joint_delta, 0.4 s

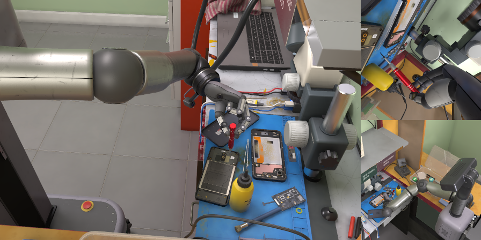R joints 86 -6 60 68 34 113 -134, 551 -31 136, 4 -98 -22, 100 4 3, 5, tips 13 30 104, 21 48 106, 5 48 106, -9 36 46. Torso joints 742. Camera 487 -531 654, -6 71 -70, 100 9 0

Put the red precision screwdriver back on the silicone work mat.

R565642507777491487727495t502516494i498491497m499491496r500500500
